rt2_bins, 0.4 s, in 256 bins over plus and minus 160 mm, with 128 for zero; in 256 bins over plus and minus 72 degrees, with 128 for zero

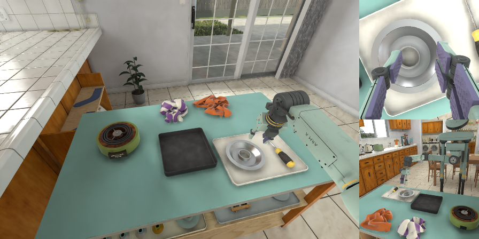R 558 -523 143, 31 -17 -94, -54 -84 -2, 46. Base. Head -22 40. Camera 235 -32 642, 71 -29 -64, -37 -93 0

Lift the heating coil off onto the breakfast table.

0 172 203 131 135 118 101 157 128 128 128 128 128
